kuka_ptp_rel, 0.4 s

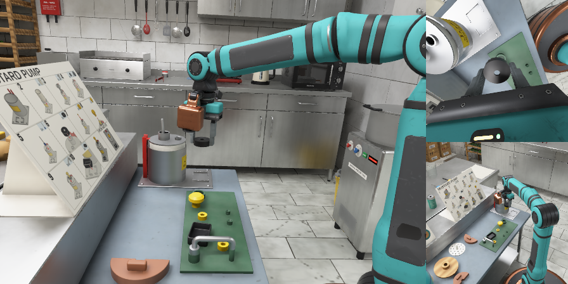R joints 60 -2 106 0 76 -111, 346 -491 188, 0 0 -100, -77 63 0, 53. Camera 666 336 469, -38 -87 -31, -92 38 5

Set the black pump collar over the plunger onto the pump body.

PTP_REL {A1 -0.02, A2 6.60, A3 -11.83, A4 0.04, A5 5.45, A6 -16.22}
GRIP(47.9)
